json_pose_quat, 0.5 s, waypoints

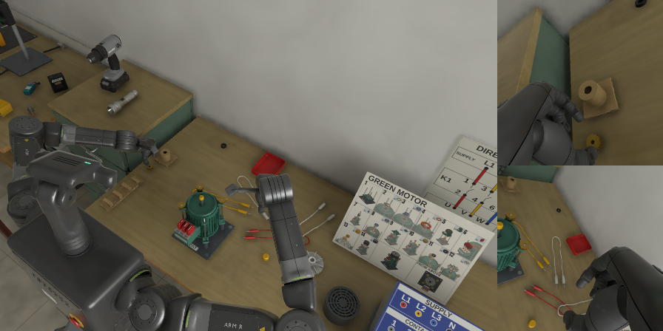R 423 -251 351, 0 0 -100, 82 57 0, 20, tips 15 22 124, 15 71 125, 7 44 74, -10 40 66, -21 39 60. L 524 328 67, -1 0 -100, -96 -29 1, 23, tips 15 -21 125, 15 -73 125, 7 -44 74, -10 -40 66, -22 -39 60. Base. Camera -146 -537 1225, 57 34 -75, 56 -83 5
{"right": {"position": [0.423, -0.251, 0.351], "rotation": [0.001, -0.462, -0.887, -0.002], "gripper": 0.020, "thumb": [0.015, 0.022, 0.124], "index": [0.015, 0.071, 0.125], "middle": [0.007, 0.044, 0.074], "ring": [-0.010, 0.040, 0.066], "little": [-0.021, 0.039, 0.060]}, "left": {"position": [0.524, 0.328, 0.067], "rotation": [0.004, 0.802, -0.598, -0.001], "gripper": 0.023, "thumb": [0.015, -0.021, 0.125], "index": [0.015, -0.073, 0.125], "middle": [0.007, -0.044, 0.074], "ring": [-0.010, -0.040, 0.066], "little": [-0.022, -0.039, 0.060]}, "base": [0.000, 0.000, 0.000]}

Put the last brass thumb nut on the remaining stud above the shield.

{"right": {"thumb": [0.016, 0.022, 0.124]}, "left": {"position": [0.526, 0.341, 0.060], "rotation": [0.001, 0.818, -0.575, -0.001], "thumb": [0.015, -0.021, 0.124], "little": [-0.021, -0.039, 0.059]}}
